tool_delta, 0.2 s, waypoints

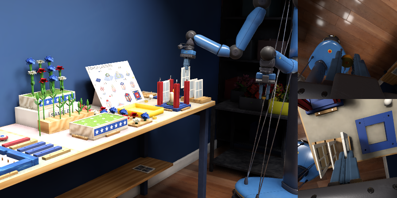R 254 362 2754, -16 97 -20, -78 0 63, 3. L 596 417 2043, -5 100 -4, -95 -3 31, 24. Base. Camera 1425, 0 21 98, 100 0 0

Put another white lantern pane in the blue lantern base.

R545512470500501500497 L500500500500500500477 B500500500
